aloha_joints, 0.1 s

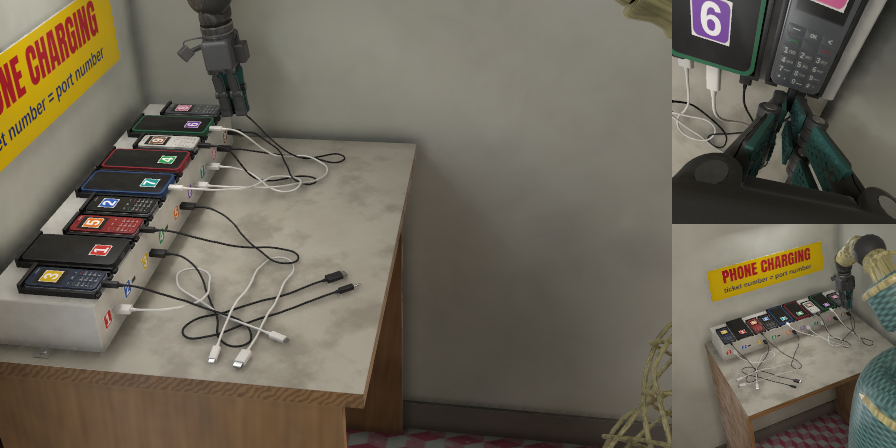R joints 119 22 -26 61 13 -63 -20, 812 -688 108, -10 2 -99, -32 -95 1, 8. Torso joints 637. Base. Camera 825 929 802, -11 -85 -52, -99 15 -4
[2.075, 0.379, -0.461, 1.062, 0.221, -1.099, -0.347, 0.07, 0.637, 0.000, 0.000, 0.000]

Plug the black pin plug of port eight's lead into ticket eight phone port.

[2.076, 0.379, -0.461, 1.063, 0.221, -1.099, -0.347, 0.27, 0.637, 0.000, 0.000, 0.000]
